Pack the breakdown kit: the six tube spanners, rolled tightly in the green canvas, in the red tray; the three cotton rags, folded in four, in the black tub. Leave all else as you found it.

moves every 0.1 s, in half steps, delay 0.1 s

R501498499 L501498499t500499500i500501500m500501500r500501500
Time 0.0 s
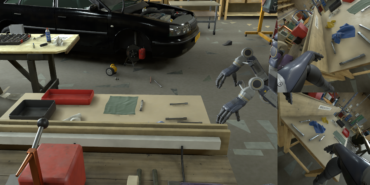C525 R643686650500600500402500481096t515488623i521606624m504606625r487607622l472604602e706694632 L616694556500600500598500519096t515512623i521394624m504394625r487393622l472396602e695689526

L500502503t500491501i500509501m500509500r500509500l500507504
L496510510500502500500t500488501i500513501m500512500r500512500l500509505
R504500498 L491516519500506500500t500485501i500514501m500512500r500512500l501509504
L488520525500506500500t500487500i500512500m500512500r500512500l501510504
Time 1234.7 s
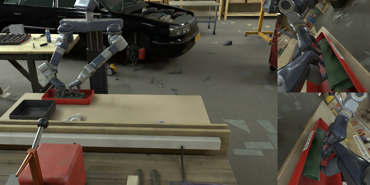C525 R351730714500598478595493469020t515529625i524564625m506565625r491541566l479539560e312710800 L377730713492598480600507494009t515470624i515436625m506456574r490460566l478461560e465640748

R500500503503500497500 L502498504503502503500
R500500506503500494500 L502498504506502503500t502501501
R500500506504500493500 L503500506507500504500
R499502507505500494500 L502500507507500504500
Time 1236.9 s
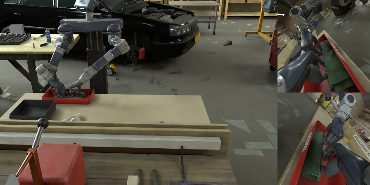C525 R351731716510599486594486468020t515529624i524564625m506565625r491541566l479539560e312710800 L378731715486599490599514494008t515470624i515436625m506456574r490460566l478461560e469646749

R500500506503498497500 L500500506
R500500506 L500500506504500501500t501501500
R500500506503500497500 L500500506
R502500507 L502500507503500503500
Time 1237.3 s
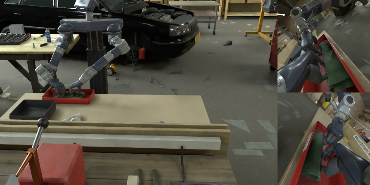C525 R351731717512599488594485469020t515530624i524564625m506565625r491541566l479539560e311709800 L377731716485599493599515494009t515471624i515436625m506456574r490460566l478461560e470647749

R502498507504498498500t502499500 L502500507503500503500
R500498506
R500500503501500499500 L502500504503502500500
R500500503
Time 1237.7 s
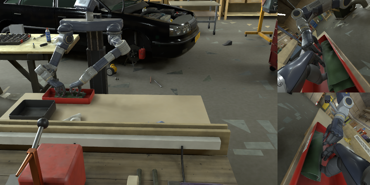C525 R351731718513599490594485469020t516529624i524564625m506565625r491541566l479539560e311709800 L378731716484599495599516494009t515471624i515436625m506456574r490460566l478461560e470648749

hold
Rt500499501
hold
hold
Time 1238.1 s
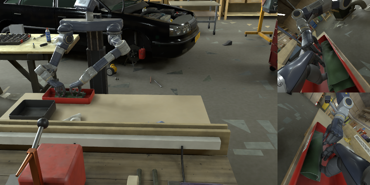C525 R351731718513599490594484469020t515529625i524564625m506565625r491541566l479539560e311709800 L378731717484599496599516494009t515471624i515436625m506456574r490460566l478461560e470648749

hold
Lt501500501
hold
hold
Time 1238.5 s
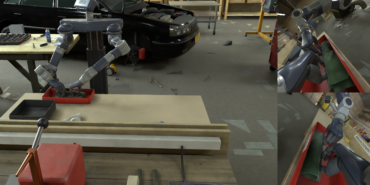C525 R351731718513599490594484469020t515529625i524564625m506565625r491541566l479539560e311709800 L378731716484599496599516494009t515471625i515436625m506456574r490460566l478461560e470648749

hold
hold
hold
Rt500500499
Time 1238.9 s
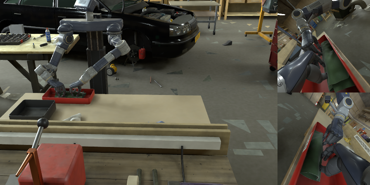C525 R351731718513599490594484469020t515529625i524564625m506565625r491541566l479539560e311709800 L378731716484599496599516494009t515470625i515436625m506456574r490460566l478461560e470648749

Lt501501499
hold
hold
hold
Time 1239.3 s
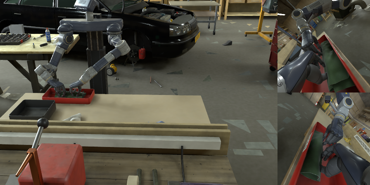C525 R351731718513599490594484469020t515529624i524564625m506565625r491541566l479539560e311709800 L378731716484599496599516494009t515471624i515436625m506456574r490460566l478461560e470648749

hold
R500492500501500499500 L501494499501498501500
R500486497 L501488496
R500480497501498499500 L503482497501500501500
R499476499501496496500 L504476498503500503500
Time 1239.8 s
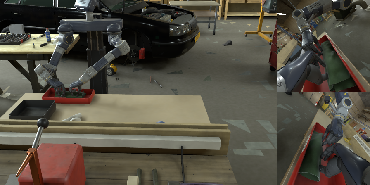C525 R351729717514599491594484469020t515529624i524564625m506565625r491541566l479539560e311708798 L378729716483599496598516494010t516471624i515436625m506456574r490460566l478461560e470648749

R496476496501492493500 L507474495505502507500t499500500
R493478493501490490500 L508476491505504510500
R490478491501488487500 L511480488505506513500
R487480491502486486500 L514482488505506513500
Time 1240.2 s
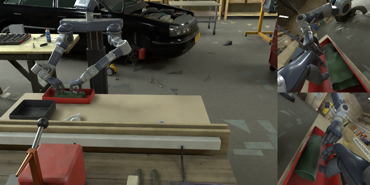C525 R349724716522597493594477476020t515529624i524564625m506565625r491541566l479539560e309705794 L379724714477597500597523493010t515471624i515436625m506456574r490460566l478461560e474650750

R484486491501486484500 L518486489503504514500
R481490494498488485500 L522490491504502517500
R479494497498490485500 L527494492504502517500
R477496498498490485500 L528496496502502515500
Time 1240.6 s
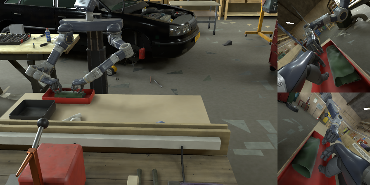C525 R346721714534594495593466485020t515529624i524564625m506565625r491541566l479539560e308701790 L383721711466594504593535491010t515471624i515436625m506456574r490460566l478461560e479656752

R476498497498490485500 L528498496501502517500
R476500497499490483500 L527500495501502517500
R477498498499490483500 L527500495502502515500
R477498498498490485500 L527498495502502515500
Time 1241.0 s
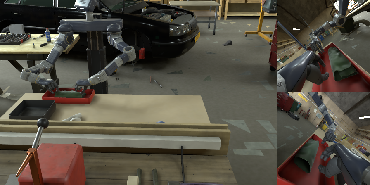C525 R341721713546589498588454492020t515529624i524564625m506565625r491541566l479539560e307698786 L389721710455589505588546490010t515471624i515436625m506456574r490460566l478461560e483663755

R479498497498490485500 L525498496502502515500
R480498498498492487500 L525500496501502514500
R486500501498494490500 L518498498500500511500
R493498502498496493500 L511498500502500507500
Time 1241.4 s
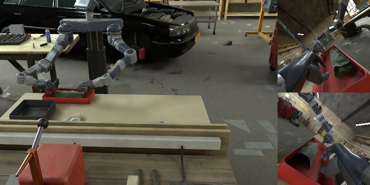C525 R337721712555583499583445498020t515529624i524564625m506565625r491541566l479539560e306693782 L393721709445584506583555490010t515471624i515436625m506456574r490460566l478461560e485669758

hold
R499498501
hold
hold
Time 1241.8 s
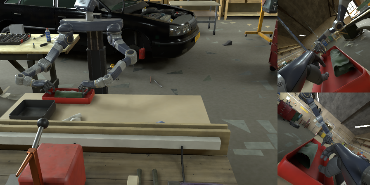C525 R336721712556583500583444499020t515529624i524564625m506565625r491541566l479539560e307693781 L394721709444583507582556490010t515471624i515436625m506456574r490460566l478461560e485669758

R503498508t500495500i500505500m500505500 L502500507t500505500i499494500
R505498513500498500500 L499500513500502500500
R506498517 L498500520500504503500i500495500
R508500521501498501500e495508514 L497500524500504503500t500502500
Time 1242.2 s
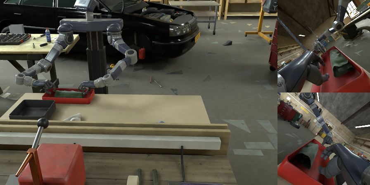C525 R337721714556583500583444500029t515524624i524569625m506569625r491541566l479539560e307694783 L393721711444582508582557489017t515476624i515431625m506456574r490460566l478461560e486670759

R508500524500498503500 L498500523
R508498524 L497500524499504501500
R508498524500498500500 L497502524500504503500
R507498522500498500500 L497502524501504501500
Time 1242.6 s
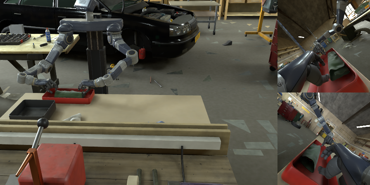C525 R338721719555584501584445501030t515524624i524569625m506569625r491541566l479539560e306698787 L392721716443582509581558487018t515476624i515430625m506456574r490460566l478461560e488671760

R508500521 L498502523501504501500
R508500521499498501500 L500500524499504501500
R507500522 L500500524499504501500
R507498522501496501500 L498502523501504501500
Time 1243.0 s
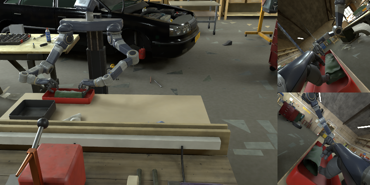C525 R340721723554584501584446502030t515524624i524569625m506569625r491541566l479539560e306701791 L392722720443581511580558484018t515476624i515430625m506456574r490460566l478461560e490671761

R507500522503496500500 L497504524501504501500
R507502522503496500500 L498504523504506501500
R505504524504494501500 L499504521504506501500
R505504521504494501500 L498504523504506501500
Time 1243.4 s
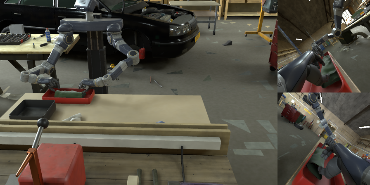C525 R341722728554584505584446504030t515524624i524569625m506569625r491541566l479539560e307703793 L391723725442580515578560483018t515476624i515430625m506456574r490460566l478461560e490672762

R505504521503494500500e496500504 L498508523503506500500
R505506518503494500500e492498506 L498510520503506500500
R505510513e493496505 L499512513
R502510507e494496503 L500514506
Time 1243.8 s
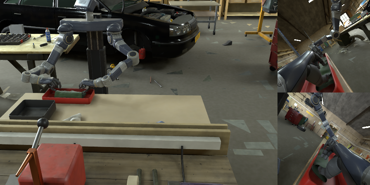C525 R342723731553584509584446506030t515524624i524569625m506569625r491541566l479539560e306703795 L391725729443580519578560481018t515476624i515430625m506456574r490460566l478461560e489674762

R502508504e496498502 L500514503
R501506501 L500510503
hold
hold
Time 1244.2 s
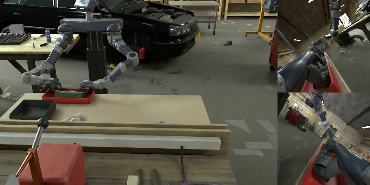C525 R342725731553584509584446506030t515524624i524569625m506569625r491541566l479539560e305703796 L391728729443580519578560481018t515476624i515430625m506456574r490460566l478461560e488675762

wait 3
R503498503 L499498501
R506500503501500499500 L496500502
R506500503 L494500503
R509500502 L493498502
